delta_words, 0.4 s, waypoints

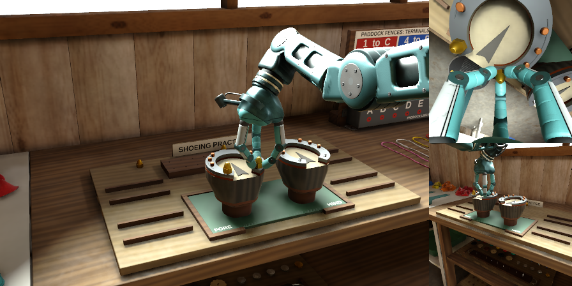R 96 388 849, 0 100 0, 84 0 54, 15, tips 0 -16 153, 13 8 153, -15 8 153. Base. Camera 1417, 0 38 92, 100 0 0

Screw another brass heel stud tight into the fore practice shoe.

R away 1 cw 2 close 15t500518489i478487484m524486482 B500500500
